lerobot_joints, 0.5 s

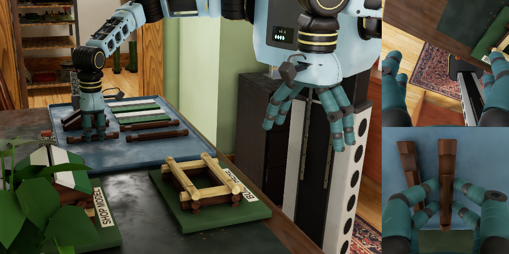R joints 84 70 -107 89 88 -67 -44, 463 -421 39, 0 0 -100, 45 89 0, 14, tips 19 -14 130, 19 16 130, -19 15 130, -19 -15 130. L joints 101 52 -91 92 -83 97 -50, 508 262 255, 0 0 -100, 0 -100 0, 112, tips 19 66 131, 19 -66 131, -19 -66 131, -19 66 131. Torso joints 695. Base. Camera 1165 617 527, -68 -64 -35, -69 72 1
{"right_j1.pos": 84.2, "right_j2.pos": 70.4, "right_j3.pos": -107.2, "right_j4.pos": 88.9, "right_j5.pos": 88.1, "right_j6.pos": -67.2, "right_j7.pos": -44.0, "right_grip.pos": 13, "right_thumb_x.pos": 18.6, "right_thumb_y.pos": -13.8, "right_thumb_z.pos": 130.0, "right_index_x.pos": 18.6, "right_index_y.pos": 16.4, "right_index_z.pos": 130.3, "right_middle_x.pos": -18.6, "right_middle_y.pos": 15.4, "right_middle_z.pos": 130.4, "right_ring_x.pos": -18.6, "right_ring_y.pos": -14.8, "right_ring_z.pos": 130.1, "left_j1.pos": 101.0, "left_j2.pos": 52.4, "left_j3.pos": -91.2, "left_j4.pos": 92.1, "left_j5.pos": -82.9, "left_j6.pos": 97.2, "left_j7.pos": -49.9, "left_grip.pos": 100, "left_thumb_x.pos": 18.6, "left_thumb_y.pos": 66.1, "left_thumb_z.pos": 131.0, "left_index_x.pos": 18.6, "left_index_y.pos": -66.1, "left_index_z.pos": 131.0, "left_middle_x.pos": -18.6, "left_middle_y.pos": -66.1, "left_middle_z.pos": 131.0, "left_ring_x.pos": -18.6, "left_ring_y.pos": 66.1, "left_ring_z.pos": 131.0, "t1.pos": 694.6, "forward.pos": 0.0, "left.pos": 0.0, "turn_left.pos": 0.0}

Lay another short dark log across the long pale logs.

{"right_j1.pos": 90.7, "right_j2.pos": 60.3, "right_j3.pos": -106.4, "right_j4.pos": 101.1, "right_j5.pos": 87.1, "right_j6.pos": -74.4, "right_j7.pos": -22.1, "right_grip.pos": 0, "right_thumb_x.pos": 18.6, "right_thumb_y.pos": -2.3, "right_thumb_z.pos": 125.2, "right_index_x.pos": 18.6, "right_index_y.pos": -1.7, "right_index_z.pos": 122.6, "right_middle_x.pos": -18.6, "right_middle_y.pos": -3.6, "right_middle_z.pos": 121.4, "right_ring_x.pos": -18.6, "right_ring_y.pos": 3.1, "right_ring_z.pos": 122.6, "left_j1.pos": 101.1, "left_j2.pos": 52.3, "left_j3.pos": -91.2, "left_j4.pos": 92.0, "left_j5.pos": -82.9, "left_j6.pos": 97.3, "left_j7.pos": -49.9, "left_grip.pos": 100, "left_thumb_x.pos": 18.6, "left_thumb_y.pos": 66.1, "left_thumb_z.pos": 131.0, "left_index_x.pos": 18.6, "left_index_y.pos": -66.1, "left_index_z.pos": 131.0, "left_middle_x.pos": -18.6, "left_middle_y.pos": -66.1, "left_middle_z.pos": 131.0, "left_ring_x.pos": -18.6, "left_ring_y.pos": 66.1, "left_ring_z.pos": 131.0, "t1.pos": 693.8, "forward.pos": 0.0, "left.pos": 0.0, "turn_left.pos": 0.0}
